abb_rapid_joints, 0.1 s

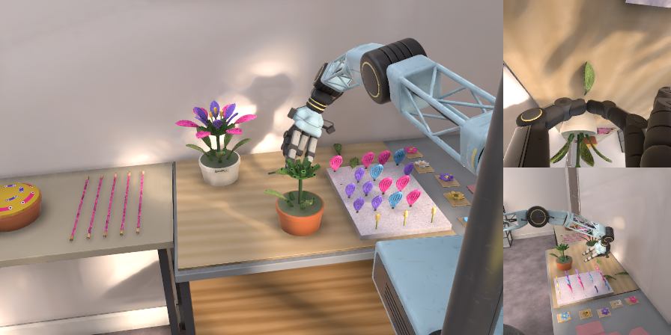R joints -12 82 -13 37 47 70 165, 954 260 70, -9 49 -86, -99 -9 5, 0, tips 0 -13 158, 30 120 161, 0 8 160, -30 120 161. Torso joints 597. Camera -433 467 864, 86 -6 -51, -9 -100 -3
MoveAbsJ [-11.6,81.6,-13.0,37.2,46.7,69.7,164.8], vmax, fine, tool0;
g_MoveTo 0.0;
Set_thumb [0.0,-12.9,158.2];
Set_index [30.3,120.4,160.8];
Set_middle [0.0,7.6,160.5];
Set_ring [-30.3,119.9,161.3];
Set_torso [597.1];

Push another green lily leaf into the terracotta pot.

MoveAbsJ [-11.8,80.4,-12.9,38.5,46.3,69.3,163.0], vmax, fine, tool0;
Set_thumb [0.0,-10.9,157.2];
Set_index [30.3,121.4,159.9];
Set_middle [0.0,4.6,159.5];
Set_ring [-30.3,121.9,159.3];
